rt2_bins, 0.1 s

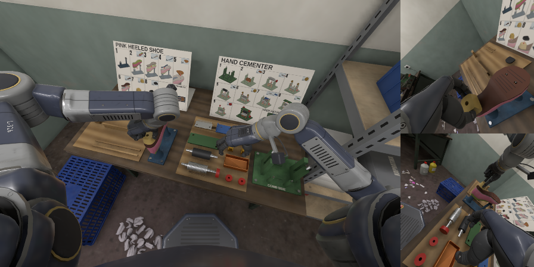R 362 -119 170, 0 0 -100, 17 98 0, 65, tips 15 7 124, 24 86 125, 6 87 125, -10 40 66, -21 39 59. L 425 195 191, 0 1 -100, -25 -97 -1, 34, tips 15 -22 124, 23 -71 125, 6 -71 125, -10 -42 56, -22 -42 51. Base. Head 0 57. Camera 104 0 697, 54 0 -84, 0 -100 0

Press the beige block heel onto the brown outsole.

0 128 128 128 128 128 128 81 128 128 128 128 128 128 128 128 128 128 128 128 128 128 128 128 128 126 128 128 128 204 128 128 128 128 128 128 128 128 128 128 128 128 128 128 128 128 128 128 128 128
